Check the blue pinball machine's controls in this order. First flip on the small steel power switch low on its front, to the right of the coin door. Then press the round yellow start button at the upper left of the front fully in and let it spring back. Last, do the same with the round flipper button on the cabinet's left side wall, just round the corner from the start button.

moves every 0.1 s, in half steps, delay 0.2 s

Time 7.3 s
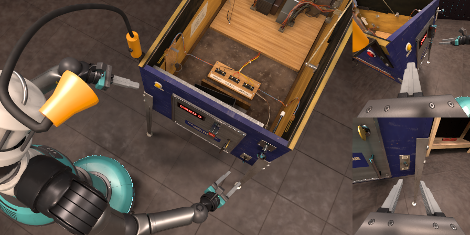C571 R561789283567547557564500424047e458736238 L467731359584554499498502400000e357725339

L499498589502522511500e548458552
R500500500 L515498588500522512500e572456551
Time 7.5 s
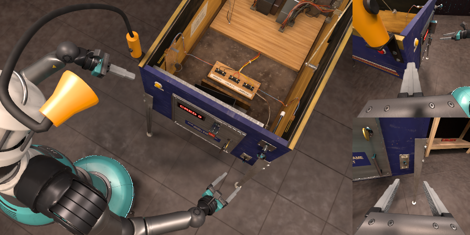C571 R558788279568547557564500424069e455736235 L462730371581558491488502401000e355719346

L527498585499520510500e585448550
L533500572501518509500
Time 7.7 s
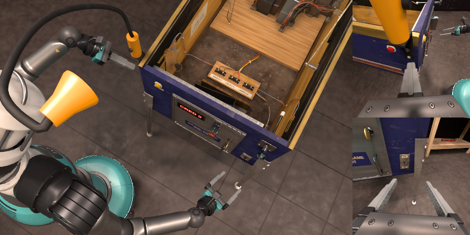C571 R558788279568547557564500424080e455736235 L462730380578561485480501402000e360715351

L534500559503514508500
L528502544503510508500
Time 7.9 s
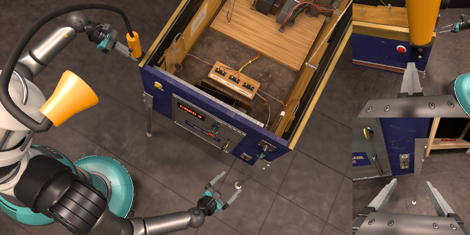C571 R558788279568547557564500424080e455736235 L466729389574563478472500404000e369709357

L519502528502506506500
L509502513
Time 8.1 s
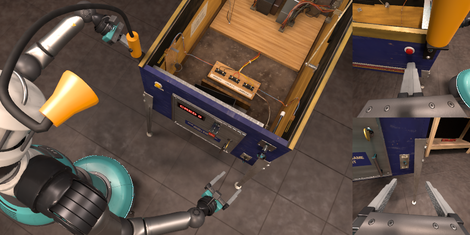C571 R558788279568547557564500424080e455736235 L469729394571565475467500406000e378703360

hold
L500502500500500500500
